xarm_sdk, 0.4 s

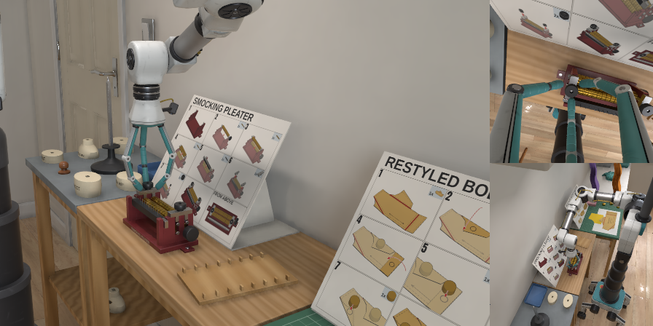R 355 133 95, -1 1 -100, -12 -99 -1, 35, tips 0 -24 199, 21 12 200, -20 12 200. Camera 4 -1041 500, 44 85 -28, 89 -45 3
arm.set_servo_cartesian([355.1, 132.7, 94.8, -179.6, 0.4, -6.7])
arm.set_gripper_position(168)
arm.move_thumb(0.0, -23.5, 199.4)
arm.move_index(20.8, 11.6, 199.9)
arm.move_middle(-20.4, 11.9, 199.5)

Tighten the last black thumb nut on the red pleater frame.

arm.set_servo_cartesian([354.7, 132.2, 94.5, -179.5, 0.0, 50.7])
arm.move_thumb(0.0, -22.9, 199.3)
arm.move_index(20.8, 11.5, 199.9)
arm.move_middle(-20.5, 12.1, 199.5)
